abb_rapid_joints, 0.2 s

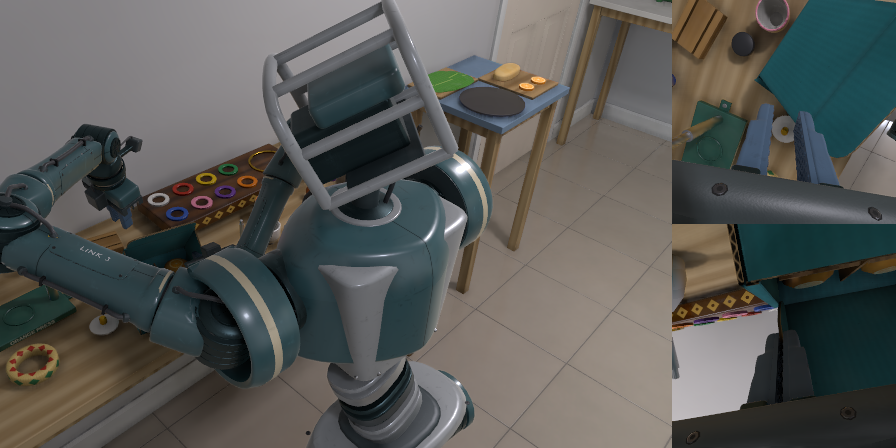R joints 92 -5 -132 101 -153 95 136, 496 1 105, 91 -16 -38, 16 99 -3, 2. L joints 112 35 -111 92 103 -66 -26, 544 134 243, 23 -17 -96, -96 -19 -20, 19. Torso joints 413. Base. Camera -449 540 980, 57 -57 -59, -69 -72 4
T_ROB_R: MoveAbsJ [91.6,-5.3,-131.6,100.8,-152.6,94.6,136.4], vmax, fine, tool0;
T_ROB_R: g_MoveTo 2.0;
T_ROB_L: MoveAbsJ [111.7,35.3,-111.0,91.9,102.5,-65.6,-26.4], vmax, fine, tool0;
T_ROB_L: g_MoveTo 19.3;
Set_torso [412.7];
Set_base [0.0,0.0,0.0];

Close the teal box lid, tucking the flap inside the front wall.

T_ROB_R: MoveAbsJ [91.8,-5.0,-131.3,101.1,-152.4,94.3,136.5], vmax, fine, tool0;
T_ROB_R: g_MoveTo 0.0;
T_ROB_L: MoveAbsJ [111.1,26.0,-110.5,84.1,107.6,-72.9,-37.3], vmax, fine, tool0;
T_ROB_L: g_MoveTo 45.9;
Set_torso [411.3];
Set_base [0.0,-0.1,0.0];
